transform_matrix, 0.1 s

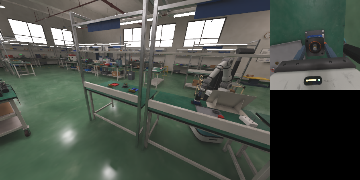R 219 -455 949, -8 -19 -98, -91 41 -1, 66. Base. Camera 1557 -1317 1492, -93 -8 -37, -10 99 3
matrix: -0.403 -0.912 -0.079 0.219 -0.892 0.411 -0.189 -0.455 0.205 -0.006 -0.979 0.949; gripper: 0.066
base: 0.000 0.000 0.000

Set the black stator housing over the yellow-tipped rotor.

matrix: -0.402 -0.912 -0.080 0.219 -0.892 0.410 -0.191 -0.454 0.207 -0.005 -0.978 0.934; gripper: 0.056
